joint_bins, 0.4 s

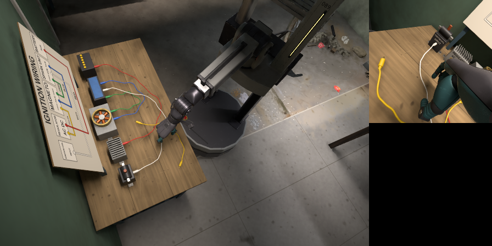R joints 3 77 16 -1 -45 10, 625 -26 886, -6 9 -99, 98 -18 -7, 33, tips 15 11 113, 15 83 113, 6 36 87, -8 32 78, -18 32 71. Torso joints 695. Base. Camera 977 204 2019, -38 -18 -91, -66 74 14

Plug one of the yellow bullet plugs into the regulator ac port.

101 127 129 74 119 238 35 130 138 124 130 119 126 128 128 128 128 128 128 128 128 128 128 128 128 128
